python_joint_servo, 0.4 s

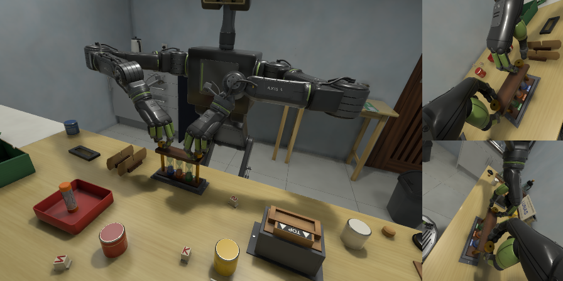R joints 95 45 -94 112 101 -52 -13, 423 -64 138, 0 -1 -100, 23 97 -1, 30, tips 15 24 125, 24 69 125, 7 69 125, -10 40 66, -22 39 59. L joints 91 43 -89 126 62 -69 58, 425 70 135, -2 0 -100, -86 50 1, 29, tips 15 -25 124, 24 -69 126, 6 -69 125, -10 -40 66, -22 -39 59. Torso joints 363. Base. Camera 912 278 466, -83 -29 -48, -37 93 7
right.servo_j([1.663, 0.786, -1.638, 1.951, 1.762, -0.916, -0.225])
right.gripper.move(0.030)
right.move_thumb(0.015, 0.024, 0.125)
right.move_index(0.024, 0.069, 0.125)
right.move_middle(0.007, 0.069, 0.125)
right.move_ring(-0.010, 0.040, 0.066)
right.move_little(-0.022, 0.039, 0.059)
left.servo_j([1.591, 0.758, -1.552, 2.193, 1.083, -1.209, 1.004])
left.gripper.move(0.029)
left.move_thumb(0.015, -0.025, 0.124)
left.move_index(0.024, -0.069, 0.126)
left.move_middle(0.006, -0.069, 0.125)
left.move_ring(-0.010, -0.040, 0.066)
left.move_little(-0.022, -0.039, 0.059)
torso.move(0.363)
base.move(0.000, 0.000, 0.000)

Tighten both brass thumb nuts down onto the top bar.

right.servo_j([1.499, 0.583, -1.414, 1.589, 2.095, -1.422, -1.156])
right.gripper.move(0.022)
right.move_thumb(0.015, 0.031, 0.124)
right.move_index(0.024, 0.066, 0.125)
right.move_middle(0.007, 0.067, 0.125)
right.move_ring(-0.010, 0.040, 0.065)
right.move_little(-0.021, 0.039, 0.059)
left.servo_j([1.629, 0.483, -1.579, 2.149, 1.030, -1.784, 1.884])
left.gripper.move(0.024)
left.move_thumb(0.015, -0.029, 0.123)
left.move_index(0.024, -0.066, 0.125)
left.move_middle(0.006, -0.067, 0.124)
left.move_little(-0.021, -0.039, 0.058)
torso.move(0.358)
